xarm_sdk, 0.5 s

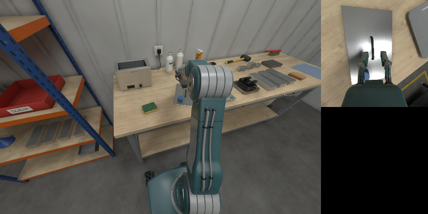R 615 -202 85, 34 -40 -85, -40 -88 26, 28. Base. Head -13 48. Camera 19 136 582, 66 -15 -74, -23 -97 0
arm.set_servo_cartesian([614.6, -202.4, 84.7, 163.2, -27.3, -16.9])
arm.set_gripper_position(336)
base.move(0.0, 0.0, 0.0)
head.move(-13.3, 47.6)

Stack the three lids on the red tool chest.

arm.set_servo_cartesian([619.5, -210.7, 41.0, 163.1, -27.2, -16.4])
